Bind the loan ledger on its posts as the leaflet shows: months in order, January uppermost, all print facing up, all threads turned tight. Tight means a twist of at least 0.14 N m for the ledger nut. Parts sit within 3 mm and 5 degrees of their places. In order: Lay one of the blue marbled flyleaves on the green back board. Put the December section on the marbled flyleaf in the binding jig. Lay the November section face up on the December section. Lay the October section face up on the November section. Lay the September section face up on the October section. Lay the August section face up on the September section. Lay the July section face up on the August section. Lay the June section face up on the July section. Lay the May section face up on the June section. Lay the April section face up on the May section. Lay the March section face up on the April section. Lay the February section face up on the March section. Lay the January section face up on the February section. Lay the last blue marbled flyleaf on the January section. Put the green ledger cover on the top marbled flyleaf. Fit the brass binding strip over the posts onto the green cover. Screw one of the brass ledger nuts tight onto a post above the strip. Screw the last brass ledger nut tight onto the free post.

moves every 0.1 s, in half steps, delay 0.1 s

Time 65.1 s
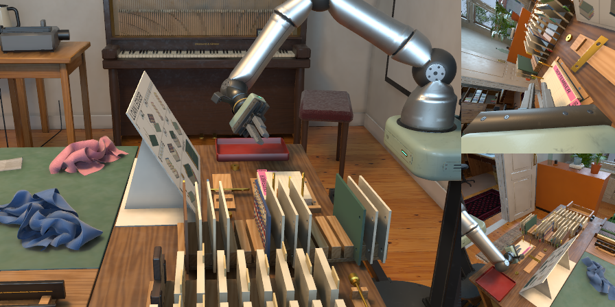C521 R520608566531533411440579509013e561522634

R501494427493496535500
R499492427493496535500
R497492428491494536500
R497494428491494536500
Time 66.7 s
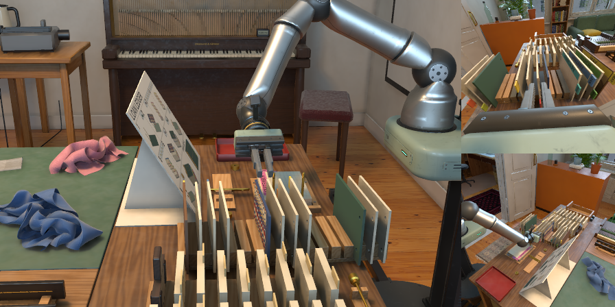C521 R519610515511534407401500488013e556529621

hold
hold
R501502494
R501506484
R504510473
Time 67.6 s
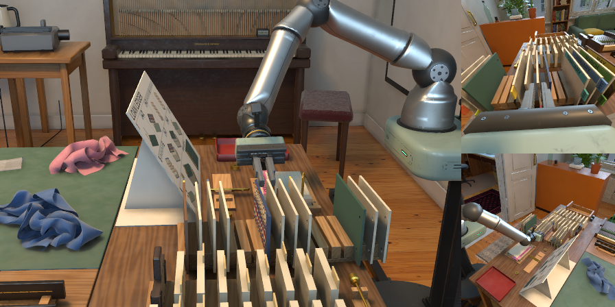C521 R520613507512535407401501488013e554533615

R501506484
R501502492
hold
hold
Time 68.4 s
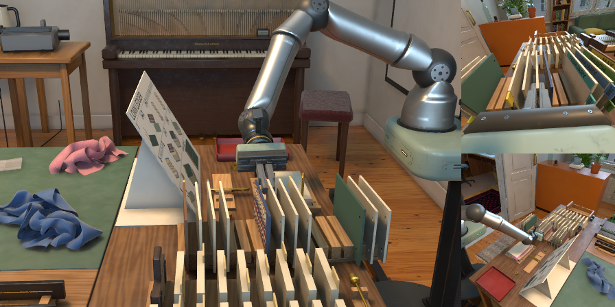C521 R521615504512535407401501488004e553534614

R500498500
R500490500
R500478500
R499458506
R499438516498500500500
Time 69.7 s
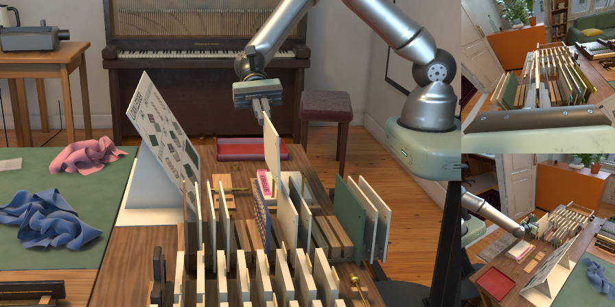C521 R519582529515534407402514489004e569509625

R499506569502500463500
R501506569502500463500
R501506571502502463500
R501506569503502465500
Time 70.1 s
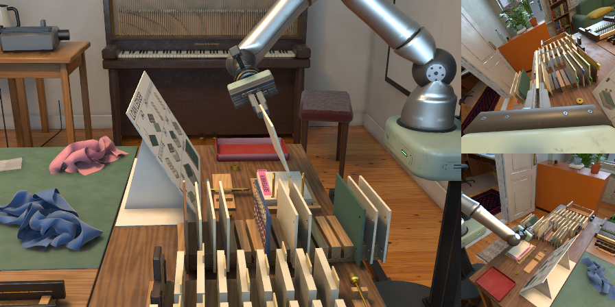C521 R519584544524531408409541490004e569510630

R501506569503500465500
R500508565502500463500e490518528
R502514552502500463500e486524525
R502524540504500463500
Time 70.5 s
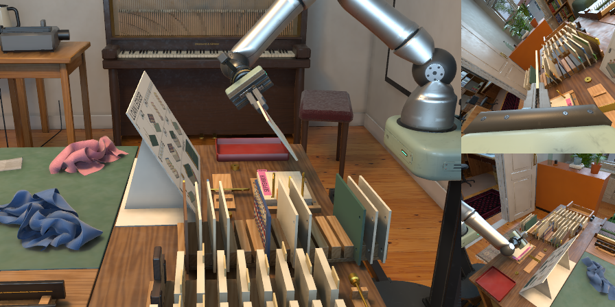C521 R519585557530526408422562492004e568513635

R504532528504502463500
R505536517502502463500
R506538515502500463500
R506538513503500465500
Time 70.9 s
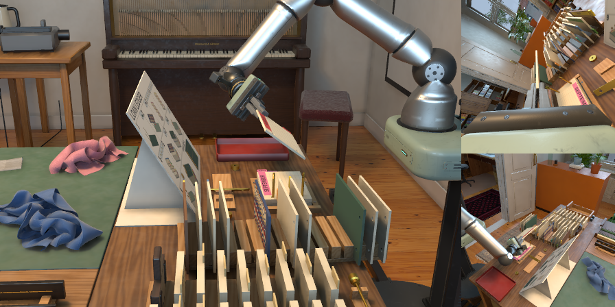C521 R520593564537518409446584494004e562522637

R506538515503502465500
R504538515502502463500
R504538515504500463500
R506538513504500463500
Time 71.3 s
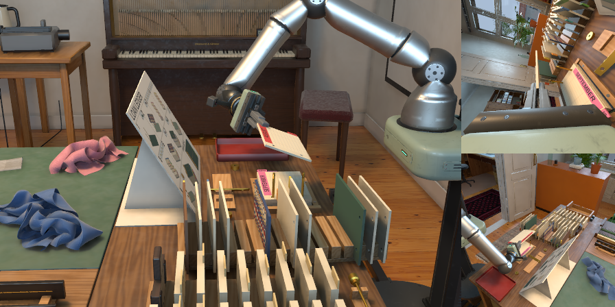C521 R521601567540510409469595497004e558528638

R506538513503502465500
R504538514503502467500
R502536510502500473500
R501534506501500482500
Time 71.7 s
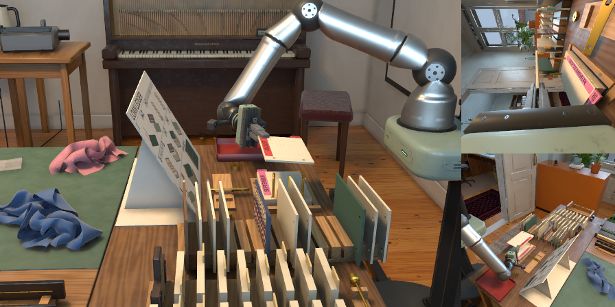C521 R522610570541501409496600500004e553540639

R503526504
R502516502
hold
hold
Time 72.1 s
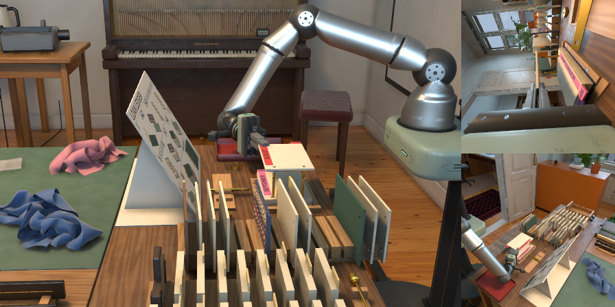C521 R522615570541500409500600500004e552543639

hold
hold
R500506500502500498500
R500514498504500499500
R498516498508500501500
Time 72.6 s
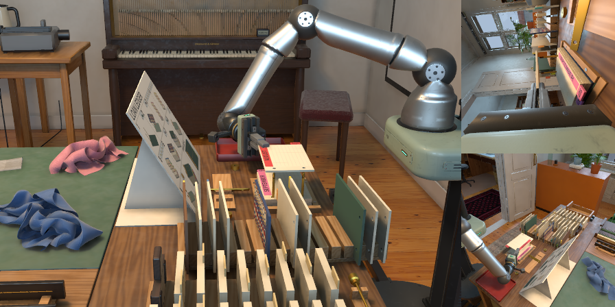C521 R522616570541502409500600502004e552543638

R500516500510500500500
R504512499
R504508499504500499500
R498506500506500499500
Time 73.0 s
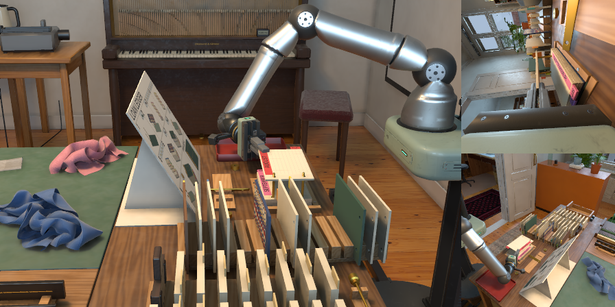C521 R523619570540507409500600507004e552543637

R492508499506500501500
R496514499508500501500
R502518498512502500500
R504520497514502502500
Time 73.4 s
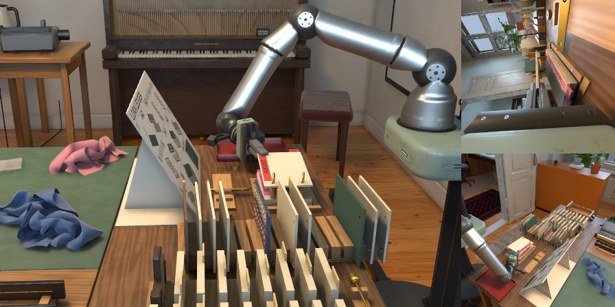C521 R522621570541512409500599513004e552543636

R502520498512500502500
R500512498
R500502500502500500500
hold
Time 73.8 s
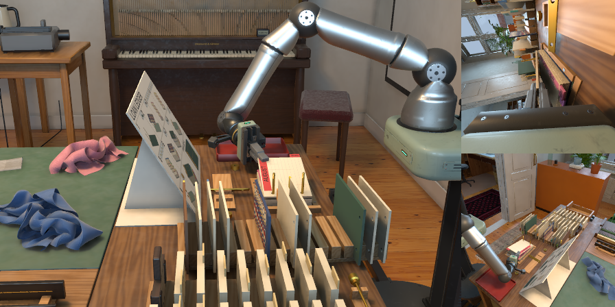C521 R522624569540519410499598521004e552541634

hold
R500500500500500500539
hold
hold
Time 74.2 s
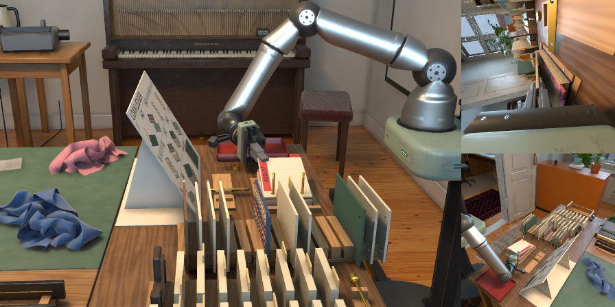C521 R522625569540520411499598521034e552541634

hold
R500500502
R499500508
R499500516
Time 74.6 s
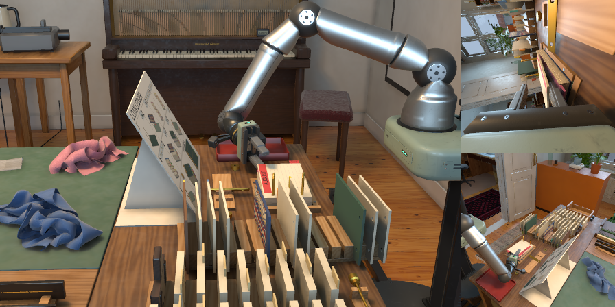C521 R522625570540520410499598521043e552541634

R496500529
R496498539
R498492537499500506500
R502484524496498515470
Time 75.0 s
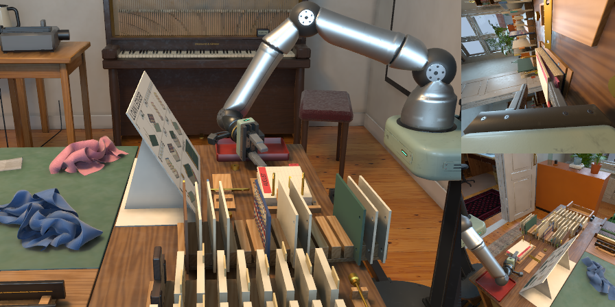C521 R522624578540520410497598520043e553540637

R507474505496496523500
R513466492494496529500
R516462485493496532500
R513460482493494533500
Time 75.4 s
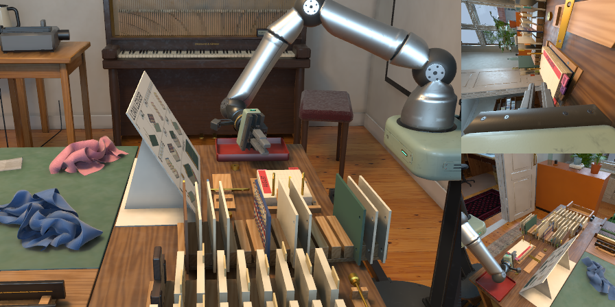C521 R524617577537524410476596516013e557531639

R515462479493494533500
R520466475493496533500
R529474465493496533500
R538482456493496533500e524462500
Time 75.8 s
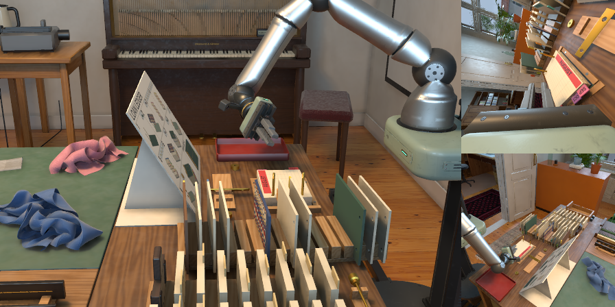C521 R528610572534528410454588510013e561523638

R546490446493494533500e522466499
R550494442493494533500
R549494440493496533500
R550492442493496533500
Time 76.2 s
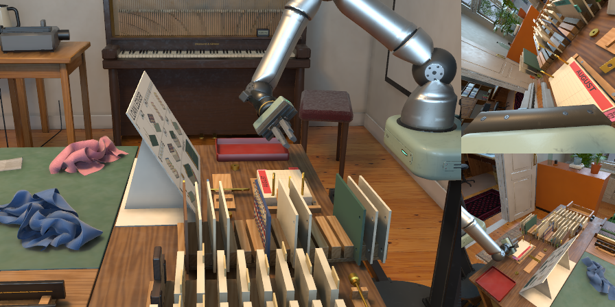C521 R538608559530532410432573503013e566516637

R550492442493496535500
R549494440493496535500
R550494442495496533500
R550496442495496533500
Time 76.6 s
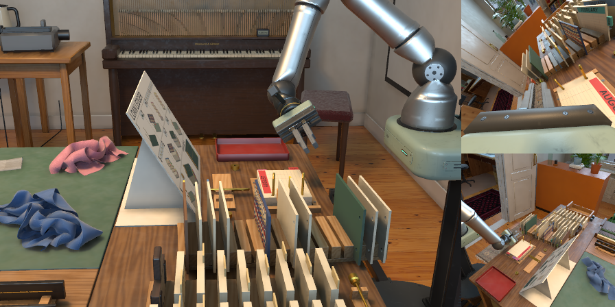C521 R551606544523535409413550497013e570510635

R548500444493494533500
R544504446493494533500
R543510449493496533500
R541514451493496533500
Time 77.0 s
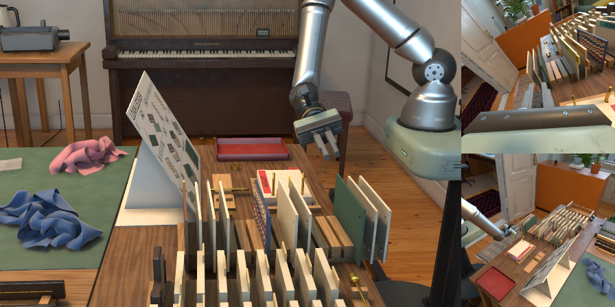C521 R561607532517536408404525492013e569511634

R539514453493496532500
R536512456493496530500
R527510467496496523500
R515506481498498514500
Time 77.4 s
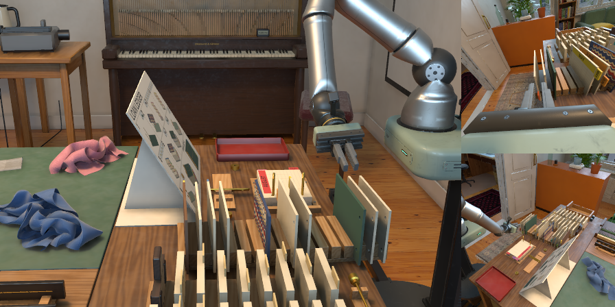C521 R569610523513534407401504488013e564517631

R507502493499500508500
R502502498
hold
hold
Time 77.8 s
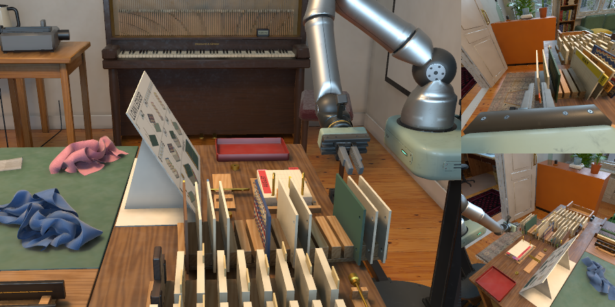C521 R570610522511534407401500488013e564517629

hold
hold
R500498500
R500498498
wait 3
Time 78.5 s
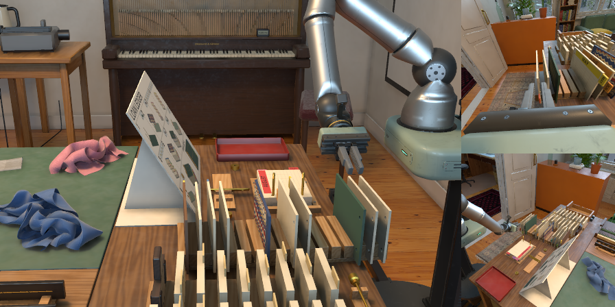C521 R570610522511534407401500488013e564517629

R501504494e494510501
R501508484
R504510473
R505512467
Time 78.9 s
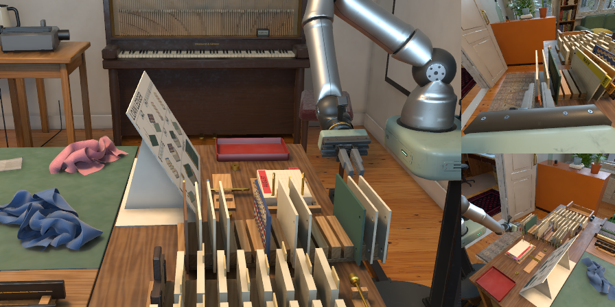C521 R570612518511534407401500488013e562519627

R505514467
R503514469
R504510475
R503506481
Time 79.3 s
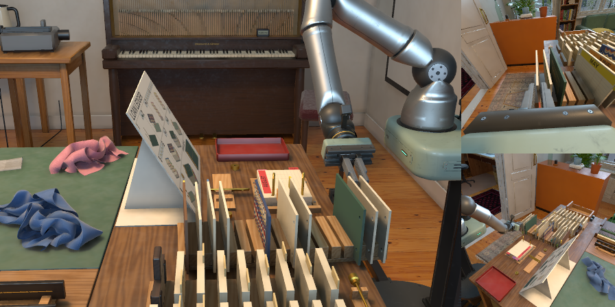C521 R571614511512534407401500488013e559522621

hold
hold
hold
R500500500500500500487
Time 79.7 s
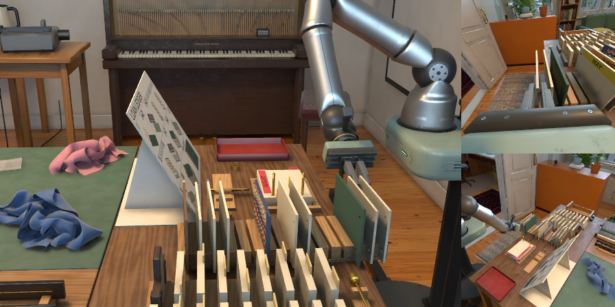C521 R571615510511534407401500488013e559523620

hold
hold
hold
R500494500
R500484500
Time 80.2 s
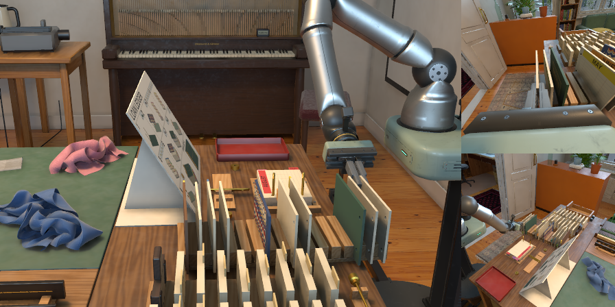C521 R571614510511535407401500488004e559522620

R499468504
R498448511
R498432523498500500500e539450542
R496422539
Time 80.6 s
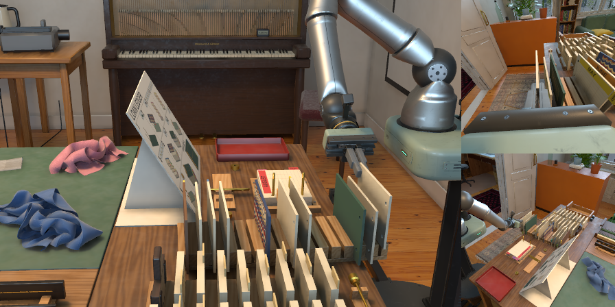C521 R571604513511535407401500488004e566513625

R492418552
R493418556
R489430558499500494500
R483448561500500486500
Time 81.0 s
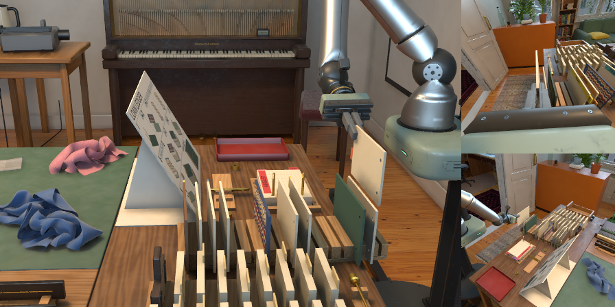C521 R569588524511535407401501488004e579501634

R471470563501500478500
R463490562501500469500
R459502563502500463500
R458506565502500463500
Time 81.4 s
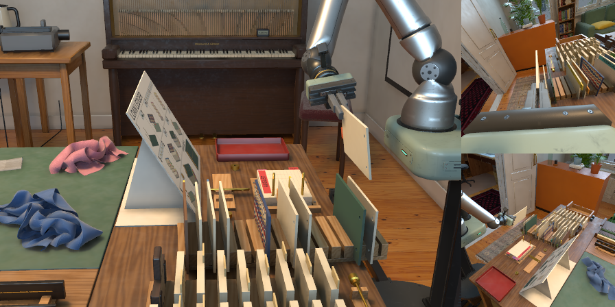C521 R563582538518533407403520489004e589495639

R458508565502502463500
R458508565502502463500
R460506565502500463500
R459506563504500463500
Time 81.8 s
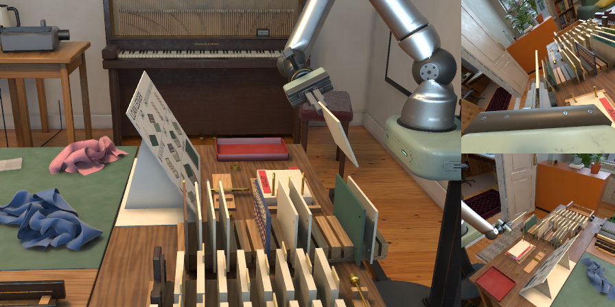C521 R552584554527528408414550490004e584500645

R460512553504502463500
R462518540502502463500
R464526528502502463500
R464534518502502463500
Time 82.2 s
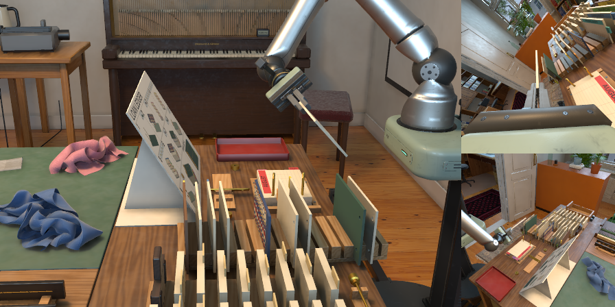C521 R544588564533522408432573493004e577508648

R465538510503500465500
R463538510503502465500
R465538510504502463500
R465538510504502463500
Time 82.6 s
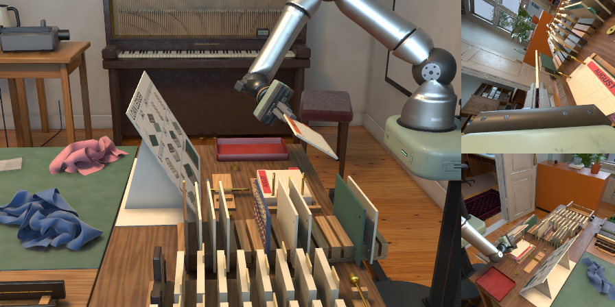C521 R536597567538514409455589495004e566520647

R463538508502502463500
R463538510502502463500
R463538510503502465500e468564501
R467536509503500465500
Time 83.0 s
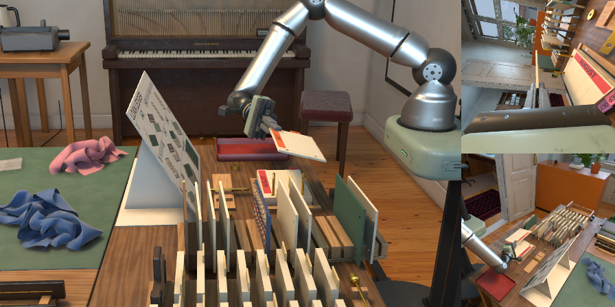C521 R528604569540507409479598498004e560530646

R471538509503500469500
R478536503503502479500
R486530502500502488500
R494520503
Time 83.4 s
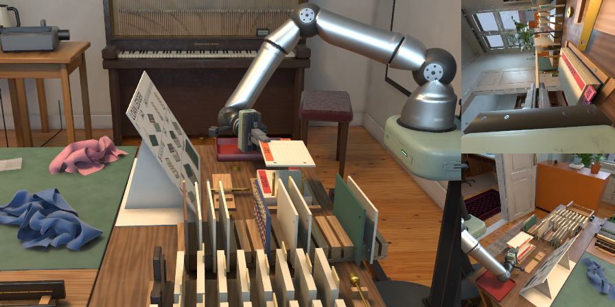C521 R523612570540501409499600500004e554543645

R500512500
hold
hold
hold
R500500500
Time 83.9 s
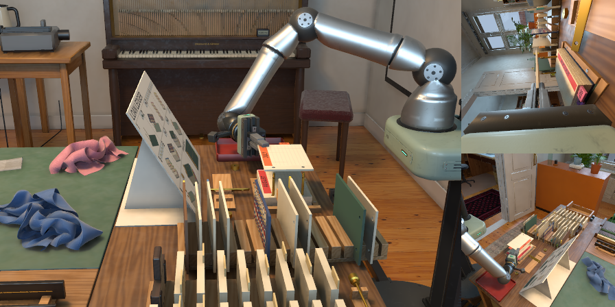C521 R522615570540500408500600500004e553546645

R502504502
R502506502504500499500
R500508500506500499500
R500512498508498501500
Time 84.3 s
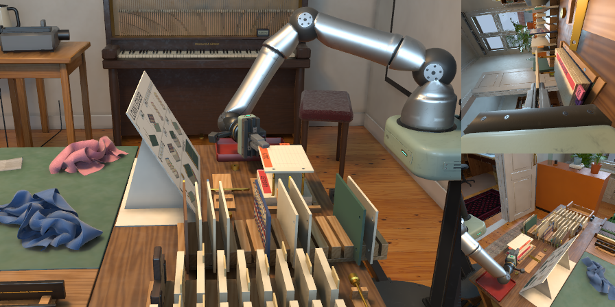C521 R523616570540502408500600502004e553545645

R500516500508500501500
R502512500506500501500
R504508499504500499500
R498506498504500499500
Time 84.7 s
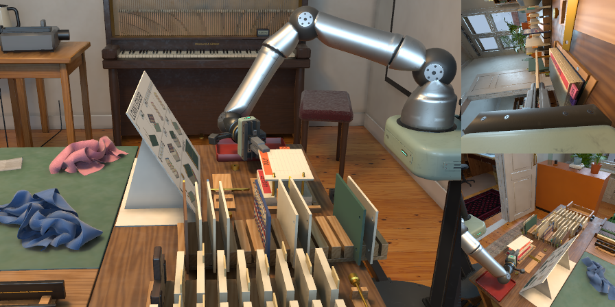C521 R523619570540507409500600507004e553545644

R494506499506500501500
R496512499508500501500
R502516500510500500500
R502518500512502500500
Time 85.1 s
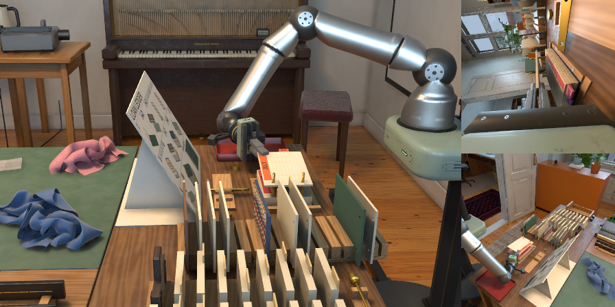C521 R522621570541513410499599514004e553544642

R502516498510500500500
R502510500506500501500
R500504500
hold
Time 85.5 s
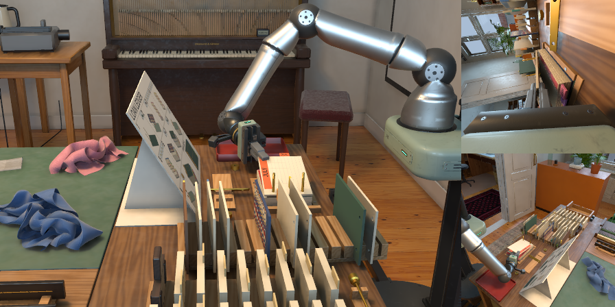C521 R523624570540518410499598519004e553543640

hold
R500500500500500500535
hold
hold
